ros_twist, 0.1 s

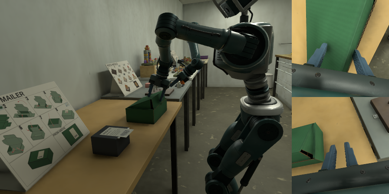R 424 -155 148, 77 -4 -63, -5 -100 0, 20. L 475 66 118, 34 0 -94, -94 4 -34, 62. Base. Camera 142 1129 393, 33 -91 -24, -94 -33 -6

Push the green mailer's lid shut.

right_twist: {linear: {x: 0.000, y: 0.000, z: 0.000}, angular: {x: 0.00, y: 0.00, z: 0.00}}
right_gripper: {position: 0.020}
left_twist: {linear: {x: -0.090, y: -0.001, z: -0.012}, angular: {x: 0.06, y: 0.60, z: 0.00}}
left_gripper: {position: 0.086}
cmd_vel: {linear: {x: 0.000, y: 0.000}, angular: {z: 0.00}}
